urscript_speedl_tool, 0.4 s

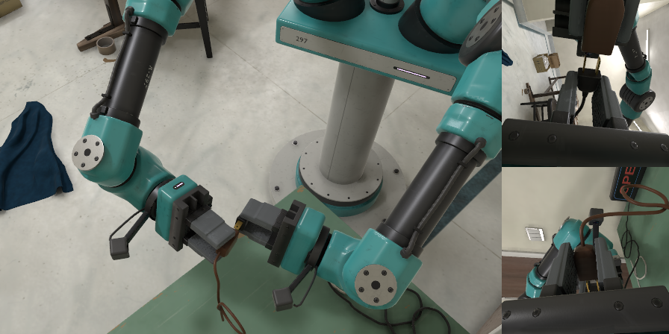R -45 585 294, 76 1 -66, -19 96 -20, 24. L 0 608 349, -90 -10 42, 21 -95 23, 21. Camera 1546, 0 81 59, 100 0 0

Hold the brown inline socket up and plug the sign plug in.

speedl(in_tool([0.000, 0.000, 0.000, 0.00, 0.00, 0.00]), a=5) # right
rq_move(255) # right
speedl(in_tool([0.006, 0.003, 0.003, 0.00, 0.00, 0.00]), a=5) # left
rq_move(255) # left
